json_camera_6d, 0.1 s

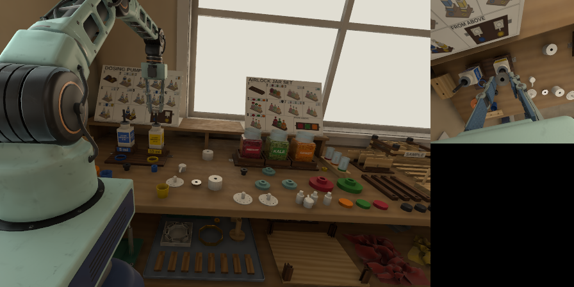R -264 -162 932, -7 94 34, 100 6 4, 35. Base. Camera 1289, 8 -93 -35
{"arm": {"position": [-0.264, -0.162, 0.932], "rotation": [-0.018, -0.345, 0.938, 0.997, 0.061, 0.041], "gripper": 0.035}, "base": [0.000, 0.000, 0.000]}

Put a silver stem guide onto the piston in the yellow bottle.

{"arm": {"position": [-0.265, -0.157, 0.934], "rotation": [-0.018, -0.346, 0.938, 0.997, 0.061, 0.041], "gripper": 0.000}, "base": [0.000, 0.000, 0.000]}
